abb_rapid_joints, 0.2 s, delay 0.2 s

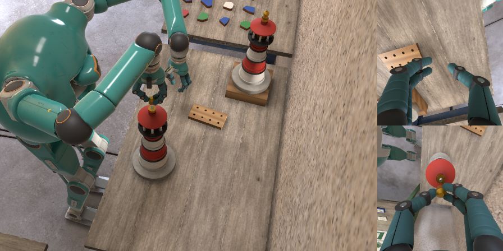R joints 123 59 -73 99 119 -101 57, 414 -110 414, 0 0 -100, 97 23 0, 10, tips 0 -15 144, 12 13 146, -12 13 146. L joints 86 67 -78 114 -92 78 -142, 428 203 133, 0 -1 -100, -89 45 -1, 30, tips 0 24 146, 12 -23 146, -12 -23 146. Torso joints 468. Base. Camera 683 -942 1504, -10 57 -82, 97 23 4
T_ROB_R: MoveAbsJ [122.6,58.8,-73.1,98.8,118.5,-101.1,57.1], vmax, fine, tool0;
T_ROB_R: g_MoveTo 10.4;
T_ROB_R: Set_thumb [0.0,-14.7,144.1];
T_ROB_R: Set_index [11.5,12.6,145.7];
T_ROB_R: Set_middle [-11.5,13.1,146.1];
T_ROB_L: MoveAbsJ [86.2,67.2,-77.8,113.5,-91.7,78.1,-141.7], vmax, fine, tool0;
T_ROB_L: g_MoveTo 30.4;
T_ROB_L: Set_thumb [0.0,24.1,145.5];
T_ROB_L: Set_index [11.5,-23.3,146.5];
T_ROB_L: Set_middle [-11.5,-23.4,146.5];
Set_torso [467.7];
Set_base [0.0,0.0,0.0];

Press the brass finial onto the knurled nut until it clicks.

T_ROB_R: MoveAbsJ [122.3,57.6,-73.8,100.9,118.1,-98.9,62.9], vmax, fine, tool0;
T_ROB_R: g_MoveTo 0.2;
T_ROB_R: Set_thumb [0.0,13.8,127.8];
T_ROB_R: Set_index [11.5,-9.7,135.0];
T_ROB_R: Set_middle [-11.5,-10.2,134.5];
T_ROB_L: g_MoveTo 29.8;
T_ROB_L: Set_thumb [0.0,24.2,145.5];
T_ROB_L: Set_index [11.5,-23.0,146.4];
T_ROB_L: Set_middle [-11.5,-23.4,146.6];
Set_base [0.1,0.0,0.0];
